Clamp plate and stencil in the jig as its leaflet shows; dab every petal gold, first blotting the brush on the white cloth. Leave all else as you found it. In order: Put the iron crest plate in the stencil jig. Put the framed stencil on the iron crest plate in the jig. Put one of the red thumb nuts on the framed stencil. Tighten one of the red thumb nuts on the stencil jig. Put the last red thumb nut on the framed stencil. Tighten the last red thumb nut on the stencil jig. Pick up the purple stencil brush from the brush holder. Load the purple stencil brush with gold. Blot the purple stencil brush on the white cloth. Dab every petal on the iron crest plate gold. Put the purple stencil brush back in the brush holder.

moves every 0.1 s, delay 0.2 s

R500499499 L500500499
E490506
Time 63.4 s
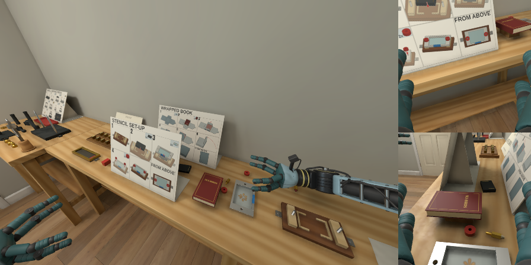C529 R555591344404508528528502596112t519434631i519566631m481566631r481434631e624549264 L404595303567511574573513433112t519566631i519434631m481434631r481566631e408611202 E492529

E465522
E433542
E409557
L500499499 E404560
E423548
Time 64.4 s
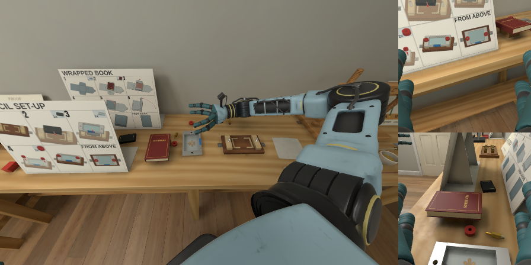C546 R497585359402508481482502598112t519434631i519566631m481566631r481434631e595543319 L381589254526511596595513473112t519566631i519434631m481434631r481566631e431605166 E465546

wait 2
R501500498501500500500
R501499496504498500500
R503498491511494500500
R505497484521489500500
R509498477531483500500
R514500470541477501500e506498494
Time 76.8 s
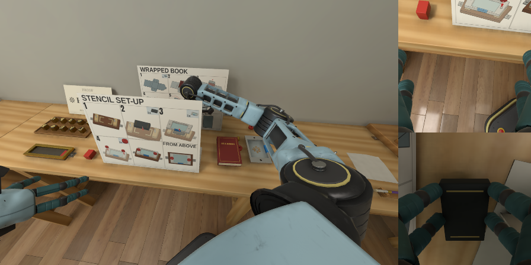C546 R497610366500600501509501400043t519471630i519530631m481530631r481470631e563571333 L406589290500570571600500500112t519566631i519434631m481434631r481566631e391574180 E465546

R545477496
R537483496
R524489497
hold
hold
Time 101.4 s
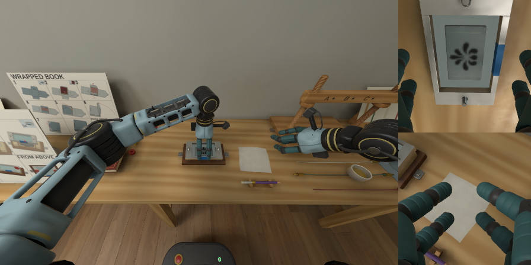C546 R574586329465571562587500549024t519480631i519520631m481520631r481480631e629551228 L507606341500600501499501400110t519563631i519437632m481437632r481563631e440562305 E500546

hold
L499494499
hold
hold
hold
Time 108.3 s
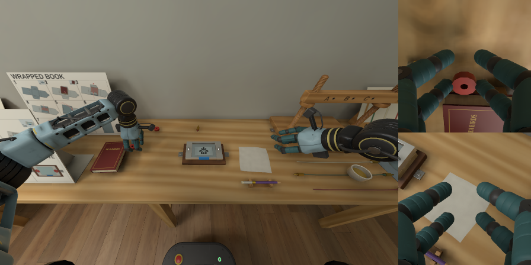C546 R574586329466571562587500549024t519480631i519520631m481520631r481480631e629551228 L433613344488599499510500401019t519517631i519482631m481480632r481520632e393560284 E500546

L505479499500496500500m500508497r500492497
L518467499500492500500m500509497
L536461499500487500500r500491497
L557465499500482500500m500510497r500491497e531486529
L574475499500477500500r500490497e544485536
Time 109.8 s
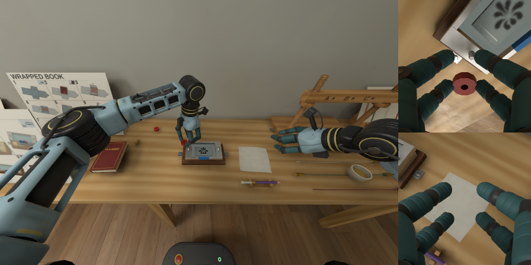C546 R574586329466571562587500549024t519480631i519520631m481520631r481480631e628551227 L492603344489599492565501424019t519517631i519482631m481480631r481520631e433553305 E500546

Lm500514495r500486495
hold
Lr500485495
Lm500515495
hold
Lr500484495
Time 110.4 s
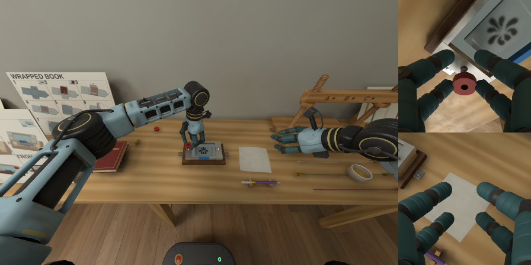C546 R574586329465571562587500549024t519480631i519520631m481520631r481480631e629551228 L494607344490599492566501425019t519517631i519482631m481481631r481520631e436555305 E500546

Lm500516495
hold
Lr500483494
Lm500517494
hold
Lm500518494
Lr500482494
Lr500482493
L498502499m500518493
L498505500500500499500m500519493r500481493
L498508500
L498510500
L499509500m500520492r500480492
hold
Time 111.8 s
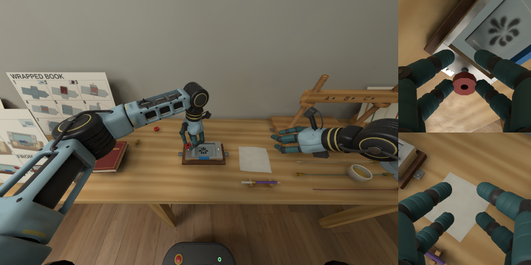C546 R574586329465571562587500549024t519480631i519520631m481520631r481480631e629551228 L494608344491599492566501425019t519517631i519482631m481481632r481519632e436556305 E500546

hold
Lm500520492
Lr500479492
Lm500521492
Lt500502500i500499500m500520492
Lt500510500i500491500m500511494r500488494
Lm500509494r500490494
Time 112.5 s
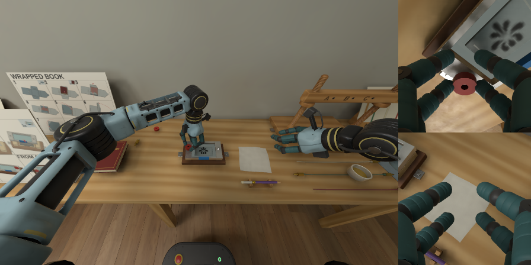C546 R574586329465571562587500549024t519480631i519520631m481520631r481480631e629551228 L494611344491599492566500425019t519517631i519482631m481481632r481519632e436557305 E500546

Lm500508494r500491494
Lm500507495r500492495
Lm500505497r500493496
Li500499500m500504498r500494497
Lm500503499r500495498
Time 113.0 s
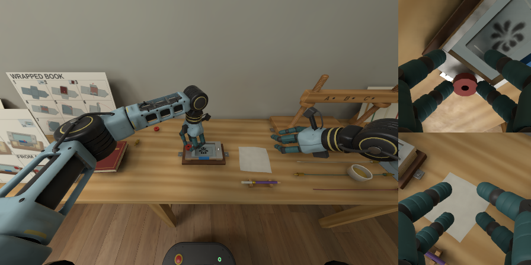C546 R574586329465571562587500549024t519480631i519520631m481520631r481480631e629551227 L494611344491599492566500425037t519527631i519474631m481481629r481521629e436557305 E500546

Lm500502499r500497499
L498498498500496499500m500501500r500498500
L496496498501491499500m500499501r500499501
L494494497502483498500m500499501r500501501
L493493496503476497500m500498501r500502501
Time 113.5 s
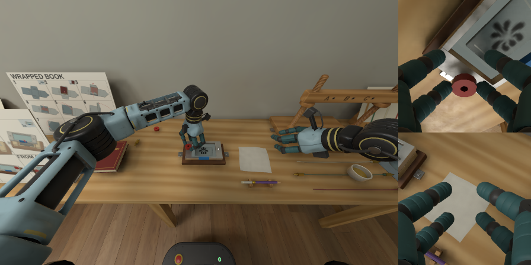C546 R574586329465571562587500549024t519480631i519520631m481520631r481480631e629551227 L494611344491599492567500426038t519527631i519473631m481479629r481521629e436557305 E500546

L492493495504471497500m500497501r500503501
L492494495504467497500m500496501r500504501
L493497495504464498500m500496501r500505501e485501497
L494499494504463498500e486501497
L495501494505463499500e487500497
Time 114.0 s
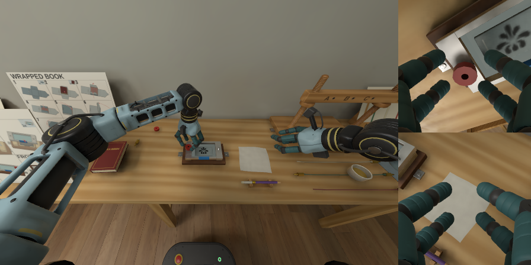C546 R574586329465571562587500549024t519480631i519520631m481520631r481480631e629551228 L492608343497600495588500452038t519527631i519473631m481475630r481524630e430558304 E500546

L496503493505465499500
L498506494504469499500
L499508495502473499500
L499508497501480500500
hold
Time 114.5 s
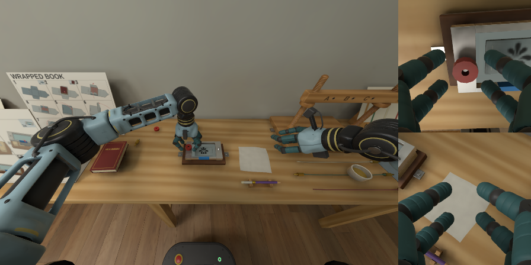C546 R574586329465571562587500549024t519480631i519520631m481520631r481480631e629551228 L491610341500600500600500499038t519527631i519473631m481473631r481527631e425559303 E500546

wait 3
L499500499
Lt500499500i500502500m500501500r500499500
Lt500495500i500505500m500505500r500496500
hold
L500499499500500499500t500495500i500505500r500496500
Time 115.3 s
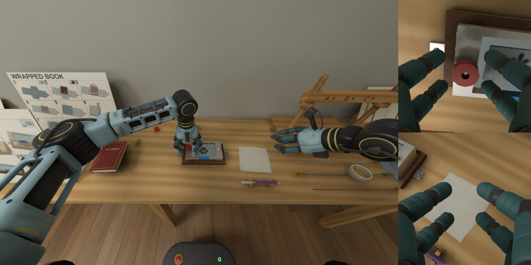C546 R574586329465571562587500549024t519480631i519520631m481520631r481480631e629551228 L491611341499600500600501510038t519527631i519473631m481473631r481527631e425560303 E500546

Lt500495500i500505500m500504500r500496500
Lt500495500i500505500m500504500r500496500
L499500499t500495500i500505500m500504500r500496500
L499500499500502500500t500495500i500505500m500504500r500496500
L499500499500505500500t500495500i500505500m500504500r500496500
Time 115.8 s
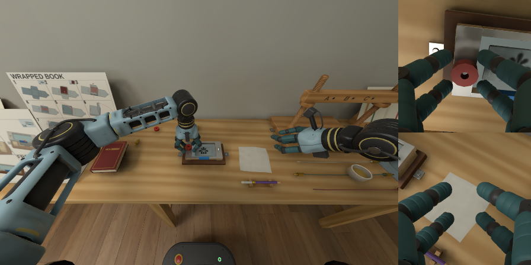C546 R574586329465571562587500549024t519480631i519520631m481520631r481480631e629551228 L491611341500600500600500510021t519518631i519481631m481480631r481520631e424560303 E500546

L499500499500509500500t500495500i500505500m500504500r500496500
L499500499500514500500t500495500i500505500m500504500r500496500
L499500499500527500500t500495500i500505500m500504500r500496500
L499499499500544500500t500495500i500505500m500504500r500496500
L499499499500559500500t499500500i500501500m500504501r500501501e501495501
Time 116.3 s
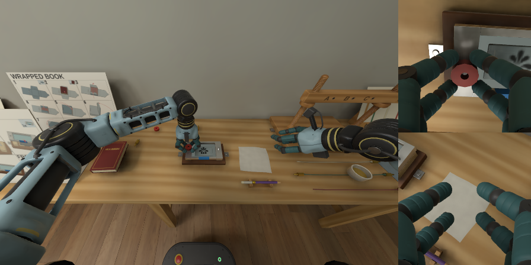C546 R574586329465571562587500549024t519480631i519520631m481520631r481480631e629551228 L491611341500600500600500502009t519512631i519487631m481485631r481516631e424560303 E500546

L499499499500569500500t500497499i500505498m500504499r500497499
L499499498500573500500t500493496i500512494m500510495r500490495
L499499498500575500500t500488494i500519490m500516491r500482492
L499499498500575500500
L499498498500575500500t499490495i500518491m500514493r500486494e501496501
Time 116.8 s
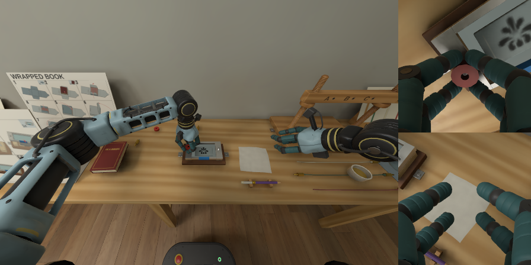C546 R574586329465571562587500549024t519480631i519520631m481520631r481480631e629551227 L491612341500600500578500437000t519507630i519491631m481491630r481511630e424559303 E500546

L499498499500575500500r500488494
L499498499500575500500
L499498499500575500500r500488494e501494501
L499498498500575500500
L499498498500575500500
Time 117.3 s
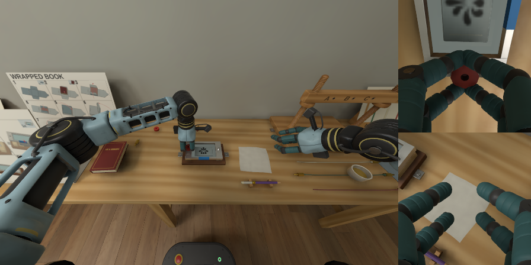C546 R574586329465571562587500549024t519480631i519520631m481520631r481480631e629551227 L491612341500600500482500402000t519503628i519495629m481494629r481507628e424558303 E500546

L499498498500575500500
L499498499500575500500
L499498499500575500500e502497501
L499498499500575500500
L499498499500575500500
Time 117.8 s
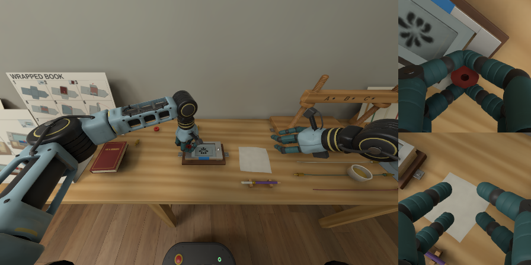C546 R574586329465571562587500549024t519480631i519520631m481520631r481480631e629551227 L491612341500600500413500451000t519503628i519495629m481494629r481507628e424557303 E500546

L499498499500575500500
L499498499500575500500e501494501
L499497499500575500500
L499497499500575500500
L499497499500575500500
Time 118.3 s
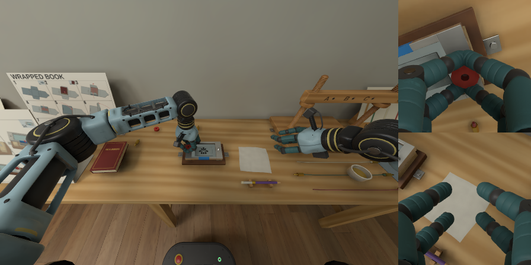C546 R574586329465571562587500549024t519480631i519520631m481520631r481480631e629551227 L491612341500600500411500545000t519503628i519496629m481494629r481507628e424556303 E500546

L499498499500575500500
L499498499501575500500e500497500
L499497499501575500500
L499497499501575500500
L499497499500575500500
